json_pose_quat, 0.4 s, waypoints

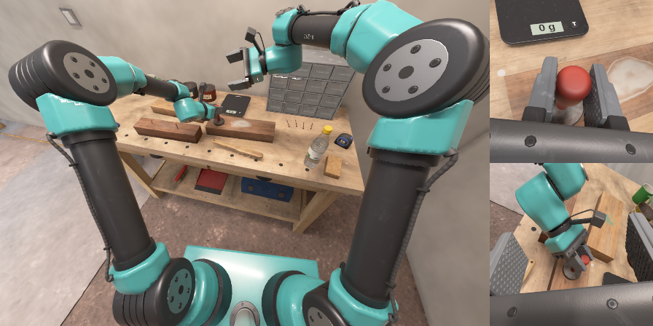R 626 117 1241, -1 96 -28, 84 16 52, 94. L 732 223 1017, 79 -43 -43, -47 -88 0, 27. Camera 44 8 1494, 61 7 -79, 11 -99 0
{"right": {"position": [0.626, 0.117, 1.241], "rotation": [0.292, -0.380, -0.705, -0.523], "gripper": 0.094}, "left": {"position": [0.732, 0.223, 1.017], "rotation": [0.131, 0.821, -0.207, 0.515], "gripper": 0.027}}

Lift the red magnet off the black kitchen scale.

{"right": {"position": [0.631, 0.121, 1.234], "rotation": [0.297, -0.389, -0.694, -0.528]}, "left": {"position": [0.732, 0.223, 1.018], "gripper": 0.069}}
